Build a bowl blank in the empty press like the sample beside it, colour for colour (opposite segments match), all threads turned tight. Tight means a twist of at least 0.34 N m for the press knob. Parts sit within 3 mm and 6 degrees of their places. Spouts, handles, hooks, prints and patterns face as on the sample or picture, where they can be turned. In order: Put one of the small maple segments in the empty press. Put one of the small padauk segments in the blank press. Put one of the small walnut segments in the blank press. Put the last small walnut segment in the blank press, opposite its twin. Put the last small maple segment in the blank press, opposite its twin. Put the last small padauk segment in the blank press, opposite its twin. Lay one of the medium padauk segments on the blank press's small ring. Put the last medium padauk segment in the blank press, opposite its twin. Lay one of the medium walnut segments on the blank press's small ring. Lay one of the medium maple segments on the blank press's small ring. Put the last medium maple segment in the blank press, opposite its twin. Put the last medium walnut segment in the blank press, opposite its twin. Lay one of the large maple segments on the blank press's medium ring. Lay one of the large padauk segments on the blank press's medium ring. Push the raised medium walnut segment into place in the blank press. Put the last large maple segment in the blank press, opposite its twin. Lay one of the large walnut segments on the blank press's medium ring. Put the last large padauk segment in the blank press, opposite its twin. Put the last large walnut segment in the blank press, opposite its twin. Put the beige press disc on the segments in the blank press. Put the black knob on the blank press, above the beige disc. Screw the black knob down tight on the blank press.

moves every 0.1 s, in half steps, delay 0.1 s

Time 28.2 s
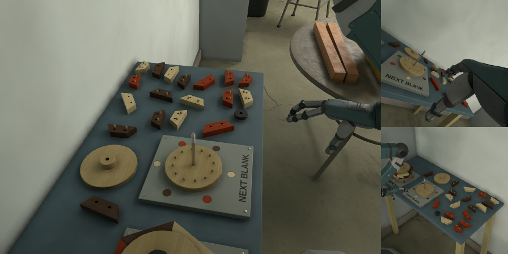C542 R571616375459588522426454549096t515488623i521606624m504606625e562520385

hold
Rm500498500
Ri498500500m500481499
Ri496500500m500456485
Ri495500500m501446462
Rm502460457
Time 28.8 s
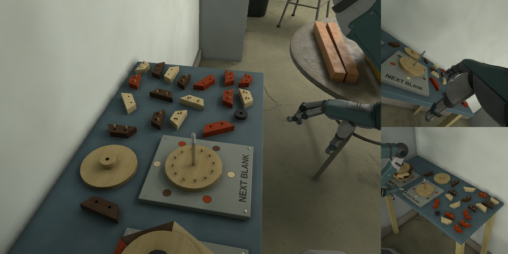C542 R571616375459588521426454549085t515488623i518605624m504571616e562520385

Ri498500500m502484470
Rm501496488
Rm500499494
Rt500501500i500499500m500500495
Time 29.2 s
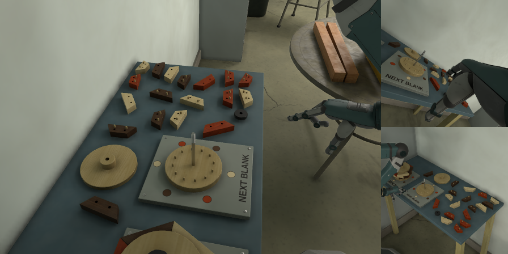C542 R571616375459588521426454549072t515488623i516605624m506544579e562520385

R495504504t500512501i500489501
R484510511501500498500t500513501i500487501
R463522524500498496500t500514501i500486501
R443534537501498491500t500513500i500486500
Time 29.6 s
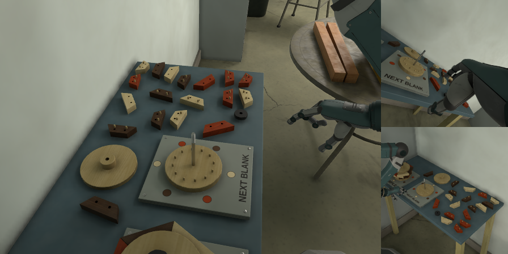C542 R568618377459589522426454549054t515500624i516593625m506544574e562520385

R422538552500498488500t500513500i500487500
R407536564501496487500t500506500i500495500
R396526571502496485500t501520498i501483498m500500498
R393516574502496485500t500503500i500498500m500499500
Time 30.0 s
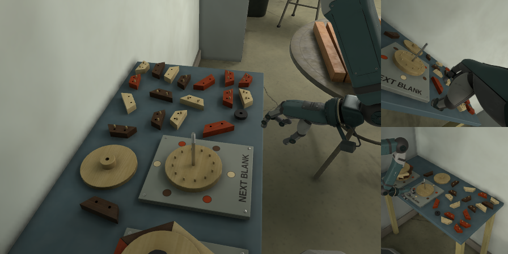C542 R552626388466592522421460547035t515512624i516580625m506544574e561511386

R393502574501496487500t500505500i500494500
R393488574501496487500t499494501i499507501m500500501
R393474574500496486500
R396462574500496486500
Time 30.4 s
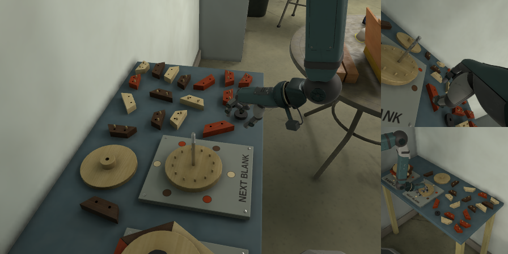C542 R529626404475594522417467544027t515517625i515576626m506543574e562499387

R403450571501496487500i500501500
R407440569500496488500
R410430566500496488500
R417420563500496488500
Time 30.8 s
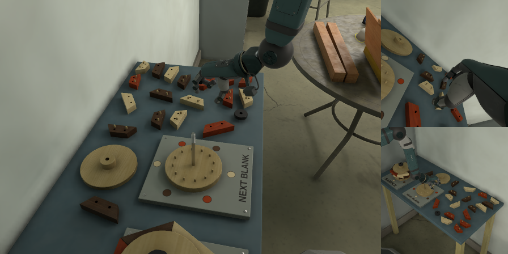C542 R509615419483596522413475542031t515515625i515578626m506544574e564487386

R425412559500496488500
R432406551500496488500
R444412543501496491500
R457422534501496491500
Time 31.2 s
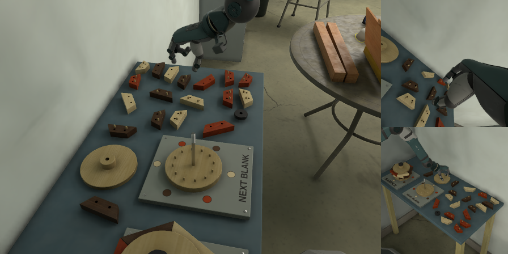C542 R494596431490597521410483539031t515515625i515578626m506544574e567477385

R471442524
R483462515499498497500
R493480507
hold
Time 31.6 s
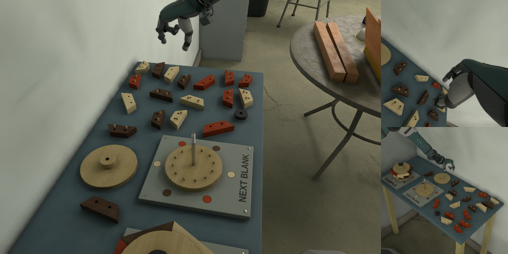C542 R489586435494597521408486537031t515515625i515578626m506544574e568472384

R500498500500500500500
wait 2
R500504500
R500512500e500512500
R500522500e500522500
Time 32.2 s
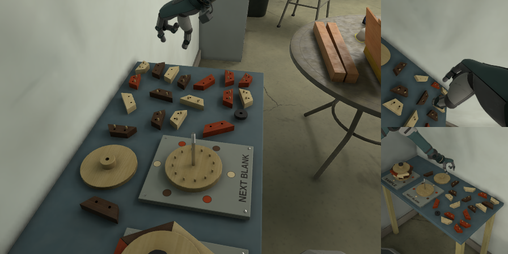C542 R489585435494598521408486537031t515515625i515578626m506544574e569472384

R500532500e500532500
R500538500e500538500
R500548500e497548501
R500552500e497550501
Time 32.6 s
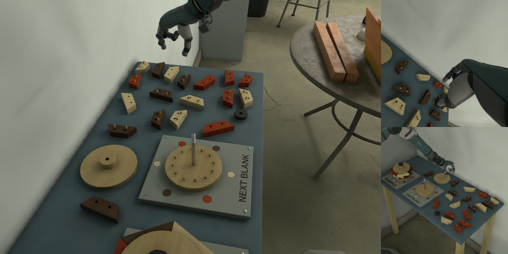C542 R489592435494598521408486537031t515515625i515578626m506544574e569478385

R500550500e497548501
R500542500e500542500
R500538500e500540500
R500540500e500540500
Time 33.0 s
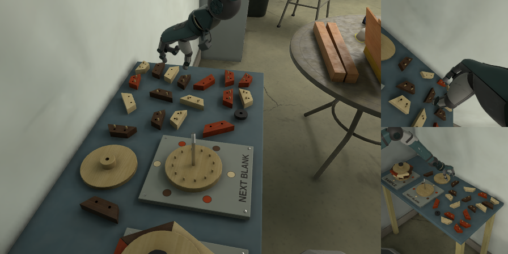C542 R488602435494598521408486537031t515515625i515578626m506544574e568488385

R500542500e500540500
R500540500e500540500
R500536500e501538498
R500540500e501540498
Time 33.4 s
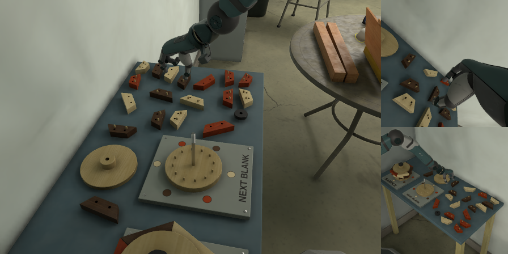C542 R488611435494598521408486537031t515515625i515578626m506544574e568497385

R500540500e500542500
R500544500e500542500
R500540500e500540500
R500540500e500540500
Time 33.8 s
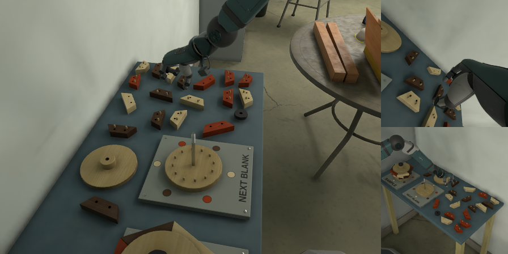C542 R488619435494598521408486537031t515515625i515578626m506544574e568505385

R500540500e500540500
R500540500e500540500
R500538500e500538500
R500536500e501536498
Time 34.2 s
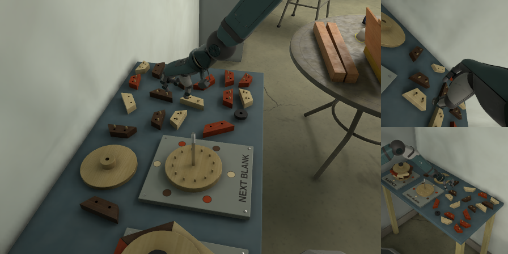C542 R488628435494598521408486537031t515515625i515578626m506544574e568514385

R502538501e500538500
R500538500e500538500
R500538500e500538500
R500532500e501534498
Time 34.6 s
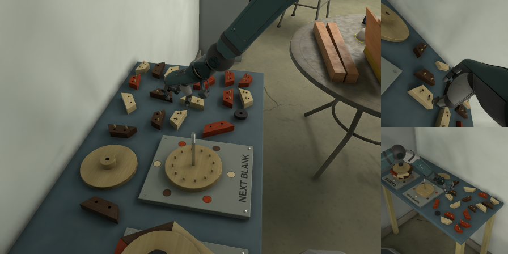C542 R488636435494598521408486537031t515515625i515578626m506544574e568522385

R500522500e504526498
R500512500e504514498
hold
hold
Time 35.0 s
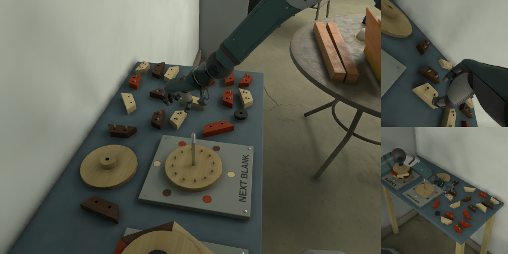C542 R488641435494598521408486537031t515515625i515578626m506544574e569527384

hold
hold
R501518498
R501534498501498498500t501506500i500494500
R501544498
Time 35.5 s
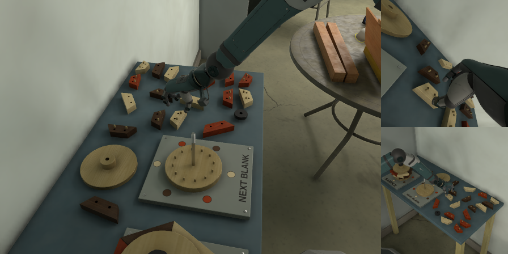C542 R488641435494597521408486537031t515515625i515578626m506544574e568528385

R498542499t500506500i500494500
R501538498t500506500i500494500
R500528500t500505500i500494500
R500514500t500506500i500499500
